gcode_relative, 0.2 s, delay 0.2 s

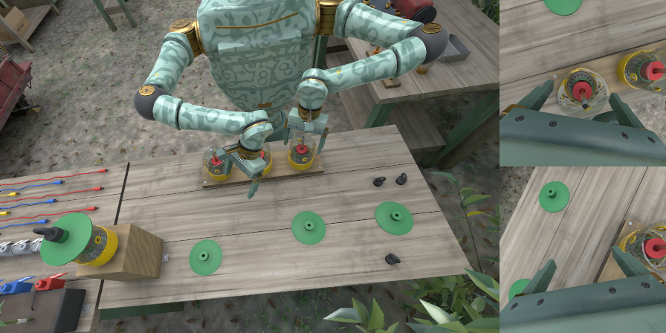R 542 -121 942, 28 -37 -88, -80 -61 0, 104. L 432 100 940, 22 -12 -97, -47 -88 0, 104. Base. Camera 870 -33 1581, -51 -7 -86, 8 99 -12

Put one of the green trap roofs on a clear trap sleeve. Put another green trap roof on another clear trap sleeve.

T1 G91 G1 X12.6 Y19.1 Z-4.6 A-1.0 B-0.6 C6.2 S104.4
T2 G91 G1 X9.6 Y10.4 Z30.3 A-0.5 B-1.2 C2.5 S103.6
